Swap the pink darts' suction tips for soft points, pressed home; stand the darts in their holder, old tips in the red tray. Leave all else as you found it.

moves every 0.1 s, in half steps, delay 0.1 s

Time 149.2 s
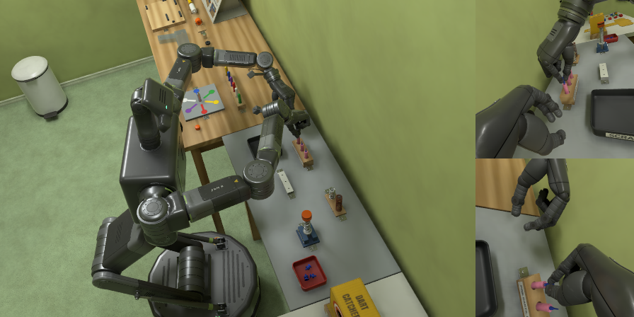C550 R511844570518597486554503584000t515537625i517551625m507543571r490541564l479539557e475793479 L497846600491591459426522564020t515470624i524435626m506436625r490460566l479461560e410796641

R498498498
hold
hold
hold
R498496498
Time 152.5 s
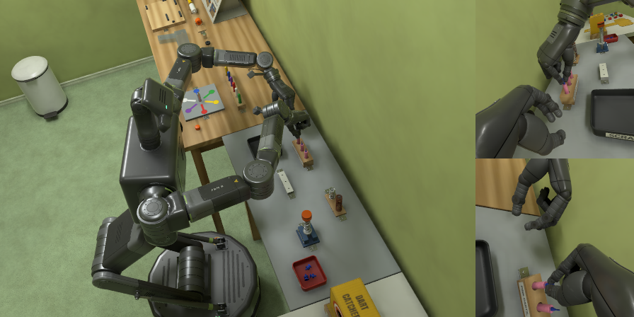C550 R511845571518597486554503584000t515537625i517551625m507543571r490540563l479539557e475794479 L497846600491591459426522564020t515470624i524435626m506436625r490460566l479461560e410796641

Rl500501498
hold
hold
Rt501503499i500498499
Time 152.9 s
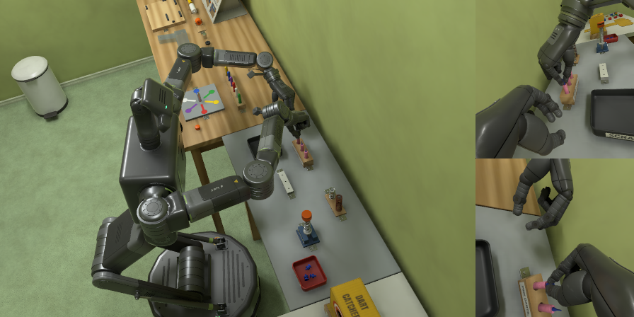C550 R511845571518597486554503584000t514537625i517551626m507544569r490541561l478540555e475794479 L497846600491591459426522564020t515470624i524435626m506436625r490460566l479461560e410796641

Rt501500500i500501500l500499501
Rt500499500
Rt500499500i500503501
Rt500499500i499504501
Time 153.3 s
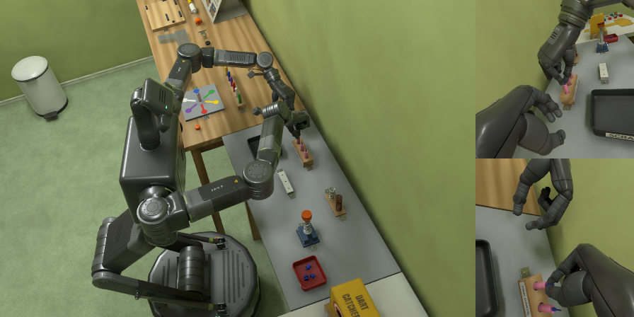C550 R511846571518597486554503584000t514535625i517550625m507544569r490541561l478540556e475794479 L497846600491591459426522564020t515470624i524435626m506436625r490460566l479461560e410796641

Rt500498500i499505501
Rt501494499i499511499m500500502r500500502l500500501
Rt501496499i498513498m500499504l500500502
Rt501498499i498514497
